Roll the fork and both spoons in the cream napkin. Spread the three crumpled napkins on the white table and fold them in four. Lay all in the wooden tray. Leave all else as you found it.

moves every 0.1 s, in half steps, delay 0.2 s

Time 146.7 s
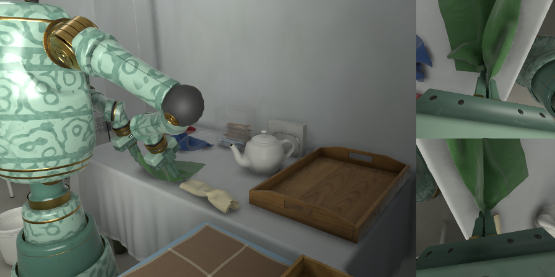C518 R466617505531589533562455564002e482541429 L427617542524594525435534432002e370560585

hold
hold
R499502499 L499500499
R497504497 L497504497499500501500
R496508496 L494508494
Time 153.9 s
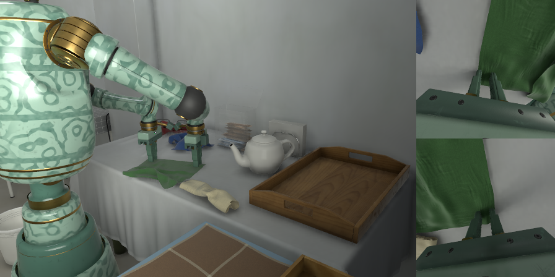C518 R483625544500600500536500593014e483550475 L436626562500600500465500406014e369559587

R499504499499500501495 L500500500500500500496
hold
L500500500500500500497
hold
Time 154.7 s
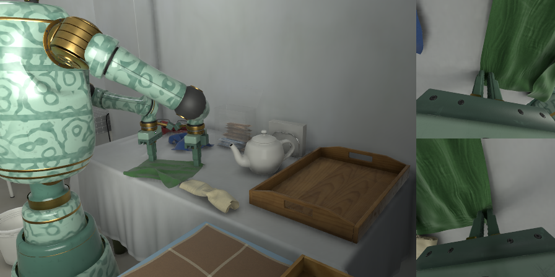C518 R483625544500600500536500593009e483550475 L436626562500600500465500406009e369559587

L499502499500500500505
R500504497500500500505
L500500500
hold
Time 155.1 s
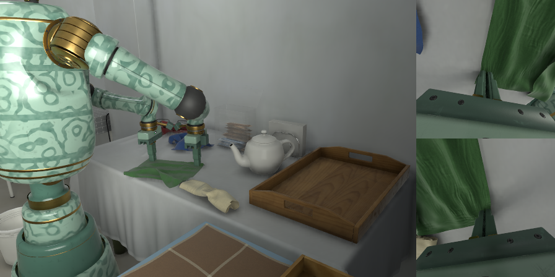C518 R483625544500600500536500593002e483550475 L436626562500600500465500406004e369559587

hold
R499504499500500500495 L500500500500500500495
hold
hold
hold
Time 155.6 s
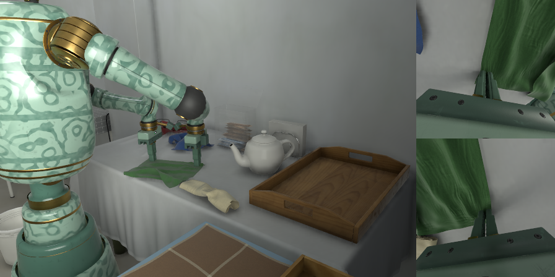C518 R483625544500600500535500593003e483550475 L436626562500600500465500406000e369559587

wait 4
L499498499
L499494499
L501492499
L501490499500500500515
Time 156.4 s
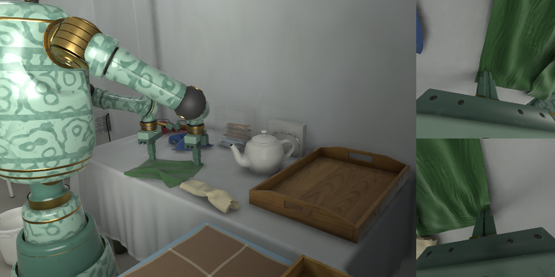C518 R483625544500600500535500593001e483550475 L436626561500600500465500406000e369559587

L500492497
L498496496500500500524
L498498496
L500500494
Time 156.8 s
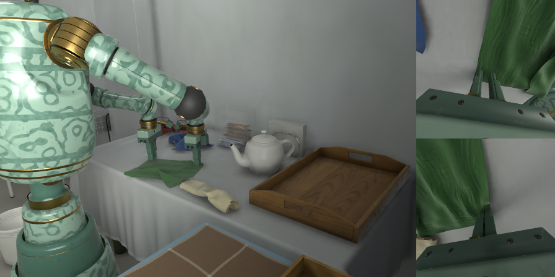C518 R483625544500600500535500593001e483550475 L436624561500600500465500406029e369558588

L500502497
L499504499
L499508499
L500510500
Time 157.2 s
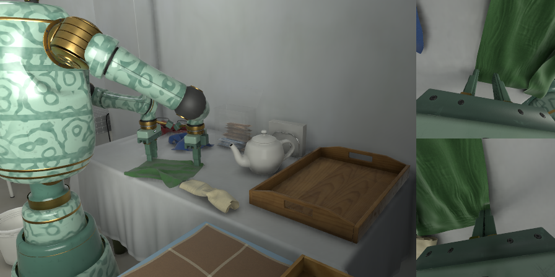C518 R483625544500600500535500593001e483550475 L436624560500600500465500406030e369558587

L500510500
L500506500
hold
hold
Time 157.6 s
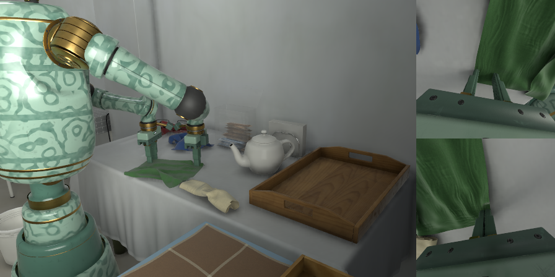C518 R483625544500600500535500593001e483550475 L436626560500600500465500406030e369559587

L500504500500500500494
hold
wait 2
L500504500500500500495
hold
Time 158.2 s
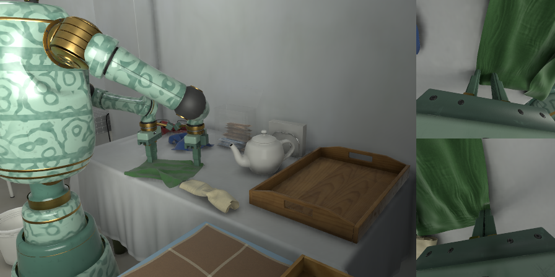C518 R483625544500600500535500594001e483550475 L436626560500600500465500406024e369559587

hold
hold
L499504501500500500495
hold
hold
